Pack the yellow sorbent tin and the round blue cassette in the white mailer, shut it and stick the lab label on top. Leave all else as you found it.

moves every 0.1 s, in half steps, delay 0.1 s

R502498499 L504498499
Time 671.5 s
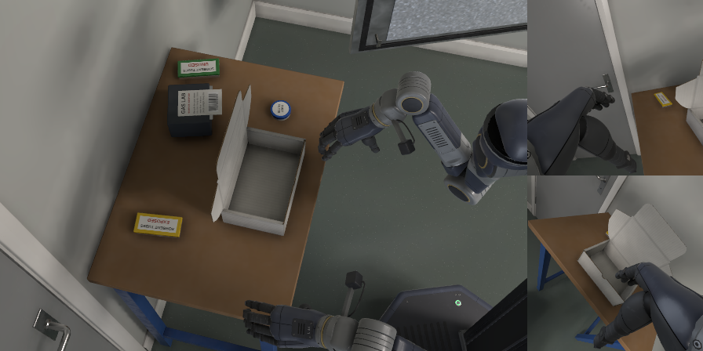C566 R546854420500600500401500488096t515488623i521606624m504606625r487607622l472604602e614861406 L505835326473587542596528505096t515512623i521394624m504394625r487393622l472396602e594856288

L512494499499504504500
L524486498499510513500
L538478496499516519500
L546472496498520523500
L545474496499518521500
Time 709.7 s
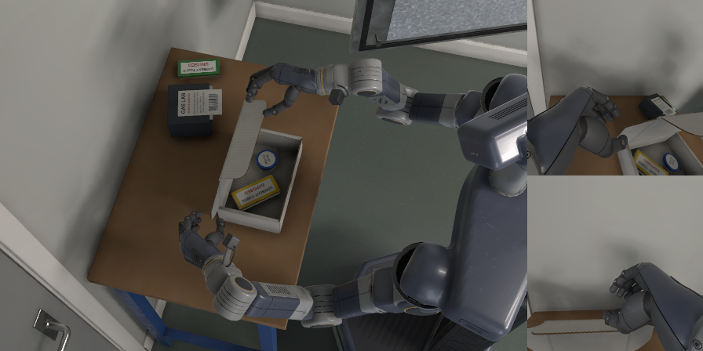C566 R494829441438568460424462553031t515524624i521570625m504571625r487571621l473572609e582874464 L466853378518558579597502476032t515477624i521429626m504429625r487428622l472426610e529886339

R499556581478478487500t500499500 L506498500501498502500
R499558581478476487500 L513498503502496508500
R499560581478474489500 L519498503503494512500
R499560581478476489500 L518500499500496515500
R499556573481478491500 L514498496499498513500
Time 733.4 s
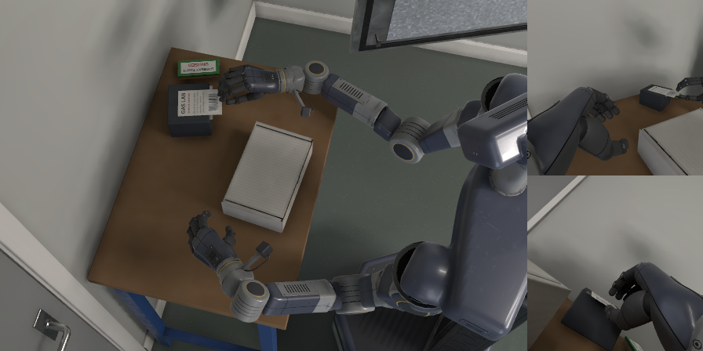C566 R470885474414547481454412490021t515529624i521565625m504565625r488566622l472568609e589889446 L469873384503568573584538462044t514482624i521424626m504424626r488423621l472421609e549896348

R481510497t500500501i500502501r500499500l501499500
R481504497i500499500m500499500
R483500498
R489498499
Rt500500499
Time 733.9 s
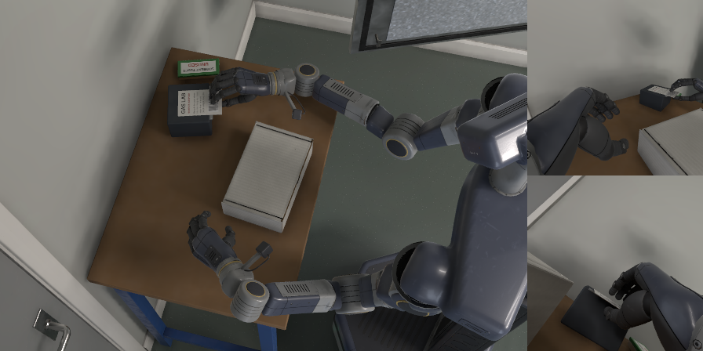C566 R465887473414547481454412490020t515530625i521564625m504564625r488565621l473567609e584886446 L469873384503568573584538462044t514482624i521424626m504424626r488423621l472421609e549896348

hold
Rt500506500i500496500m500496500r499496500l500496500
Rt500504500m500495500r499495500
Rt500505500i500496500m500495500r500495500l500495500
Rt500505500i500495500m500495500r500495500l500495500
Rm500495500r500495500l500495500
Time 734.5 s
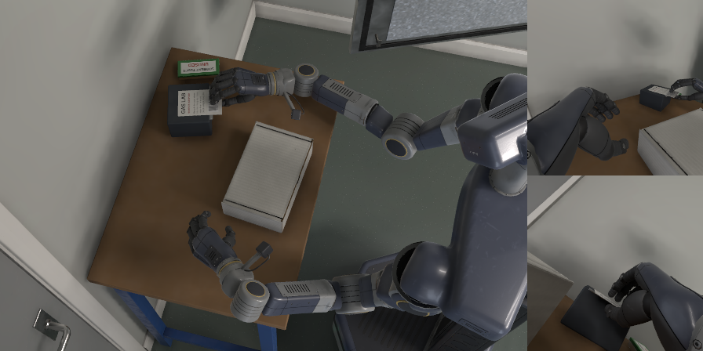C566 R465887473414547481454412490010t515535624i521560625m504559626r487560622l473562609e584886446 L469873384503568573584538462044t514482624i521424626m504424626r488423621l472421609e549896348

Rt500505500i500495500m500494500r500495500l500495500
Rt500505500i500495500m500494500r500495500l500495500
Rt500505500i500495500m500499500r500495500l500495500
R502500499t500504498i500499499m500498498r500495500l500494500
Rt501509496i500496498m500496497r501498499l500496500
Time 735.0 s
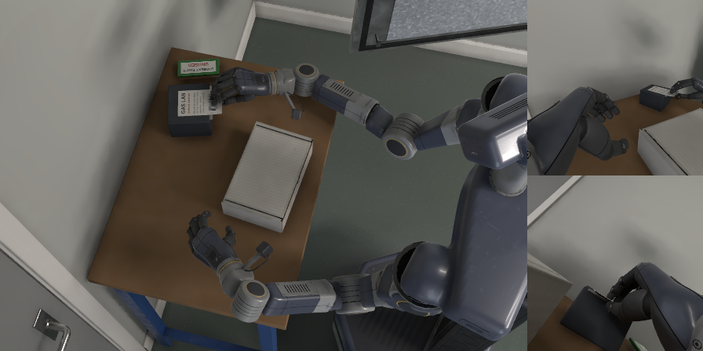C566 R465886473414547481454412490000t515540625i521555626m504555626r487552622l472553609e584886446 L469873384503568573584538462044t514482624i521424626m504424626r488423621l472421609e549896348

Rt501514494i500493497m500494497r501497499
Rt501515495
Ri499493497
R502500499500500500500t501513495
R502502499r500496498
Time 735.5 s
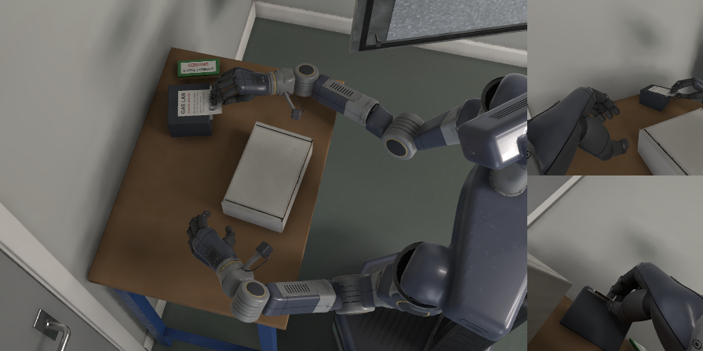C566 R465886473414547481455412490000t515542624i521554625m504554626r487552622l472550609e584885446 L469873384503568573584538462044t514482624i521424626m504424626r488423621l472421609e549896348

hold
hold
R502488499
R500472500e501496512
R498460501499500498500
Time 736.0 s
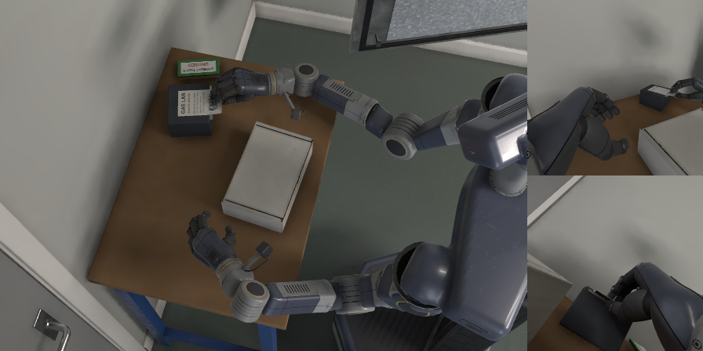C566 R465885473414547481454412490000t515542624i521554625m504553625r487551622l472550609e584885447 L469873384503568573584538462044t514482624i521424626m504424626r488423622l472421609e549896348

R498450501
R498440499501500498500
R498436492501500496500
R509444479501504496500
R523456461501510498500
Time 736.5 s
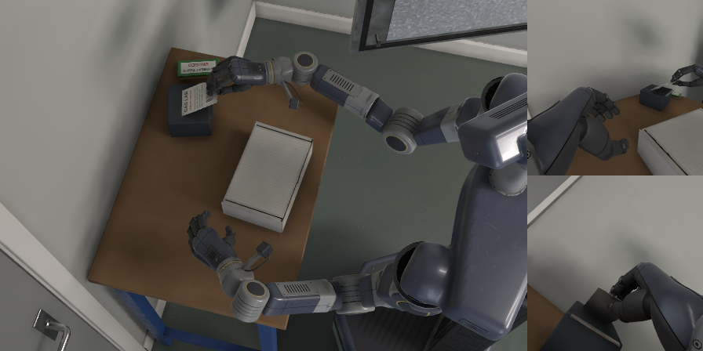C566 R464869472415550483451413490000t515543623i521554625m504553625r487548620l472550609e585885449 L469873384503568573584538462044t514482624i521424626m504424626r488423621l472421609e549896348

R542474439499514498500
R556488425499516498500
R561494419500516500500
R561492417500516500500
R559494418499516498500t501510496i500492497
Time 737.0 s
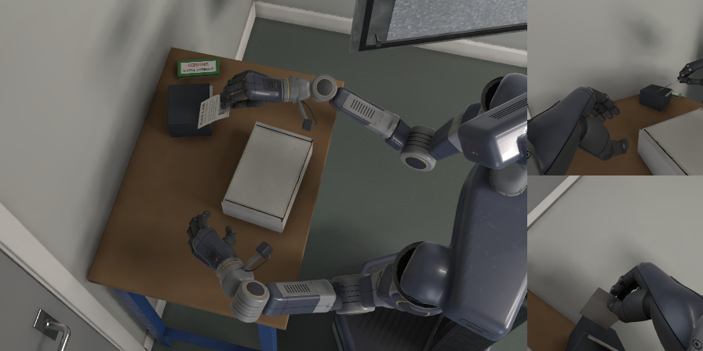C566 R477866455414551494449414496000t515543623i521554625m504553625r487548620l472550609e601896437 L469873384503568573584538462044t514482624i521424626m504424626r488423621l472421609e549896348

R560494422499516498500
R555494429500516500500
R551496435500514500500
R549498437499514498500 L505500511
R547498437499514498500 L510500528
